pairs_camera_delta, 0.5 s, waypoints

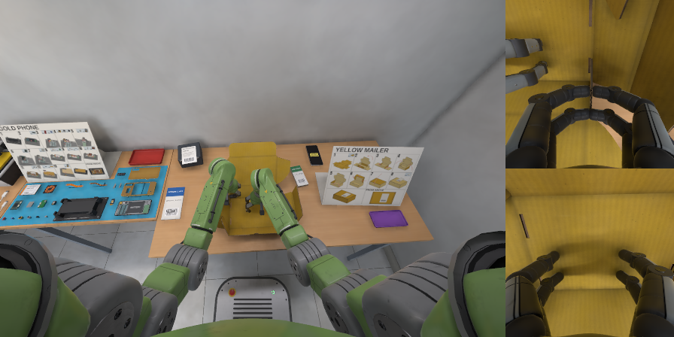R 34 183 907, -1 57 82, -100 4 -4, 87, tips 19 -52 146, 18 51 146, -18 50 146, -18 -51 146. L -109 117 888, -1 44 90, -100 4 -3, 0, tips 18 9 131, 18 -5 132, -18 -5 130, -18 5 130. Base. Head 0 55. Camera 864, 0 -57 -82

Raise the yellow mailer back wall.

R: position x=+3 y=+12 z=+11 rotation rx=-0.5 ry=+0.4 rz=-0.1 grip=+3 thumb thumb_x=+0 thumb_y=-2 thumb_z=+0 index index_x=+0 index_y=+2 index_z=+1 middle middle_x=+0 middle_y=+3 middle_z=+0 ring ring_x=+0 ring_y=-2 ring_z=+1 | L: position x=+1 y=+37 z=-4 rotation rx=+12.4 ry=-0.3 rz=+0.3 thumb thumb_x=+0 thumb_y=-7 thumb_z=-5 index index_x=+0 index_y=+11 index_z=-8 middle middle_x=+0 middle_y=+11 middle_z=-6 ring ring_x=+0 ring_y=-10 ring_z=-5 | base forward=+0 left=+0 turn_left=+0.0
